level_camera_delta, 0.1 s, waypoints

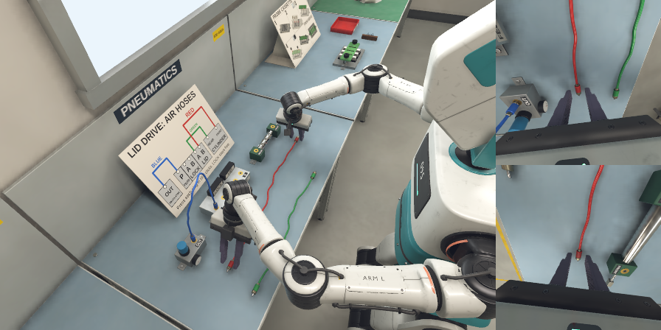R 149 900 949, 16 93 33, -89 0 45, 34. L -114 900 402, -16 93 -34, 90 0 -43, 34. Base. Camera 932, -5 75 66, 100 7 0

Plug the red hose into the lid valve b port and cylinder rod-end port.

R500516501500501499500 L500516500501500500500 B500500500
